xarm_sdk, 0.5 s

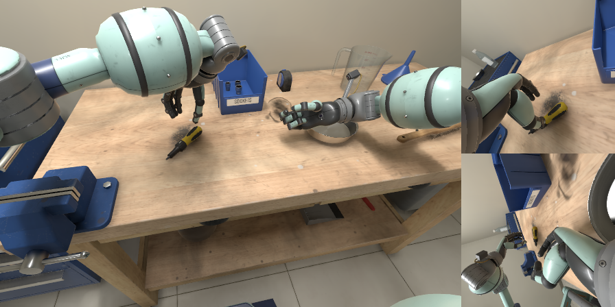R 538 -236 1001, -32 87 37, 51 49 -71, 3, tips 17 34 106, 18 61 108, 7 43 74, -10 40 66. L 611 2 973, -7 7 -100, -71 -71 0, 48, tips 11 -23 124, 21 -87 125, 4 -85 125, -13 -78 122. Camera 129 -16 1295, 70 -13 -70, -19 -98 0
right.set_servo_cartesian([538.2, -235.5, 1001.5, -62.1, -36.8, 2.5])
right.set_gripper_position(29)
right.move_thumb(17.4, 33.7, 106.2)
right.move_index(18.0, 61.0, 107.7)
right.move_middle(6.6, 43.0, 74.1)
right.move_ring(-10.0, 40.2, 66.1)
left.set_servo_cartesian([610.8, 1.7, 972.5, 179.9, 5.7, -44.9])
left.set_gripper_position(429)
left.move_thumb(10.9, -22.8, 123.9)
left.move_index(20.9, -87.0, 125.3)
left.move_middle(4.0, -85.5, 125.3)
left.move_ring(-12.6, -78.3, 121.5)

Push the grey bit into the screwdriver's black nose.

right.set_servo_cartesian([538.1, -235.2, 1002.2, -62.1, -36.8, 2.5])
right.set_gripper_position(31)
right.move_thumb(17.5, 33.7, 106.2)
right.move_index(18.1, 61.3, 107.3)
right.move_middle(6.6, 43.1, 74.3)
right.move_ring(-10.0, 40.1, 65.7)
left.set_servo_cartesian([587.3, 25.1, 1025.7, 179.8, 5.8, -44.9])
left.set_gripper_position(430)
left.move_thumb(10.8, -22.8, 123.9)
left.move_index(21.4, -87.6, 125.8)
left.move_middle(3.8, -85.7, 125.7)
left.move_ring(-12.6, -78.4, 121.5)
